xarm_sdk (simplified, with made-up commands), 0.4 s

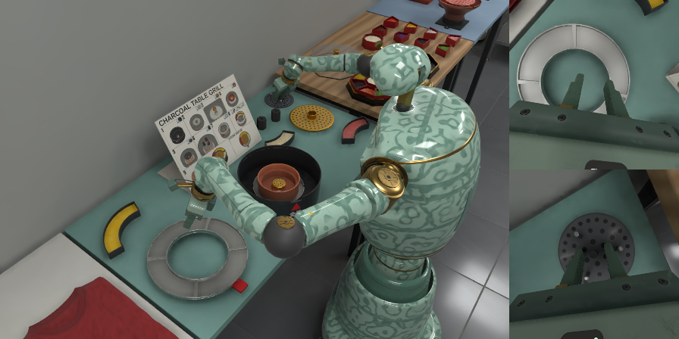R 669 -464 24, 38 -19 -91, -45 -90 0, 34. L 574 411 141, 36 12 -92, 34 -94 1, 34. Base. Camera 18 1128 1130, 32 -67 -67, -90 -44 0
right.set_servo_cartesian([668.9, -463.5, 24.4, 179.7, -25.0, -26.3])
right.set_gripper_position(262)
left.set_servo_cartesian([574.3, 411.0, 140.5, 179.5, -22.3, 19.8])
left.set_gripper_position(265)
base.move(0.0, 0.0, 0.0)

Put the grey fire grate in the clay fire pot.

right.set_servo_cartesian([669.1, -463.1, 22.8, 179.7, -25.0, -26.3])
right.set_gripper_position(0)
left.set_servo_cartesian([574.2, 411.1, 140.5, 179.5, -22.3, 19.8])
base.move(0.1, -0.1, 0.0)
